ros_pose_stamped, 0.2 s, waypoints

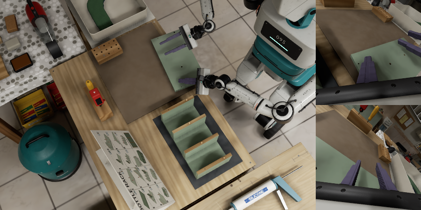R 428 -450 85, 81 -43 -39, -18 -83 53, 49. L 480 -261 44, 31 -74 -60, -66 -62 43, 0. Base. Camera 1050 312 1628, -23 -32 -92, -75 66 -5
right_pose: {position: {x: 0.4278, y: -0.4502, z: 0.0845}, orientation: {x: 0.833, y: 0.055, z: 0.470, w: 0.286}}
right_gripper: {position: 0.0489}
left_pose: {position: {x: 0.4803, y: -0.2611, z: 0.0439}, orientation: {x: 0.852, y: -0.270, z: 0.291, w: 0.342}}
left_gripper: {position: 0.0000}
base: {forward: 0.0000, left: 0.0000, turn_left: 0.000}

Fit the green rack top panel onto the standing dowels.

right_pose: {position: {x: 0.3921, y: -0.4229, z: 0.0878}, orientation: {x: 0.760, y: 0.156, z: 0.507, w: 0.375}}
right_gripper: {position: 0.0449}
left_pose: {position: {x: 0.4804, y: -0.2604, z: 0.0407}, orientation: {x: 0.856, y: -0.264, z: 0.291, w: 0.337}}
left_gripper: {position: 0.0002}
base: {forward: -0.0002, left: 0.0000, turn_left: 0.000}
